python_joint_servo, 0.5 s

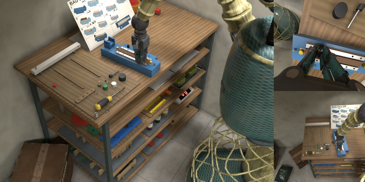R joints 151 6 -11 128 -6 -24 121, 555 -337 82, -3 -4 -100, 79 -61 0, 15. Torso joints 578. Base. Camera 601 1130 1276, -1 -71 -70, -100 1 0
arm.servo_j([2.644, 0.105, -0.186, 2.238, -0.111, -0.421, 2.112])
arm.gripper.move(0.015)
torso.move(0.578)
base.move(0.000, 0.000, 0.000)

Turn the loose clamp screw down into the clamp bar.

arm.servo_j([2.672, 0.290, -0.085, 2.246, -0.638, -0.440, 1.449])
